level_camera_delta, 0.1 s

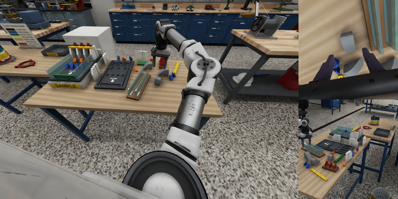R 71 356 631, -1 100 0, -93 -1 37, 65. Base. Head 17 48. Camera 513, 0 74 67, 100 0 0

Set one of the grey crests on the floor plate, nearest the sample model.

R499542503500501500500
